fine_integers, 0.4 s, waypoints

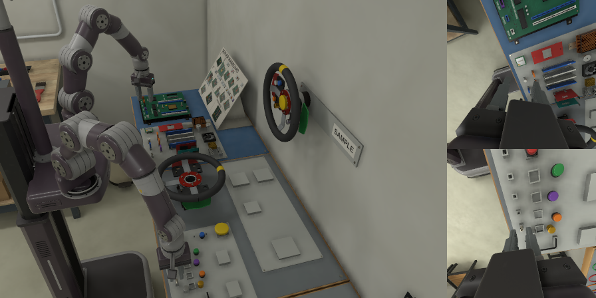R 313 -484 921, 1 0 -100, 100 -1 1, 20. L 333 391 1063, 1 0 -100, 87 -50 1, 46. Base. Camera 247 -1178 1951, 23 76 -61, 96 -28 2
31258,-48393,92133,22302,22039,31,1991,33342,39146,106307,27210,15683,131,4626,0,0,0

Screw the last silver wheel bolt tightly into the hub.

31256,-48273,90119,22215,22144,24,1991,33332,39137,106313,27209,15683,129,4626,18,-17,-1
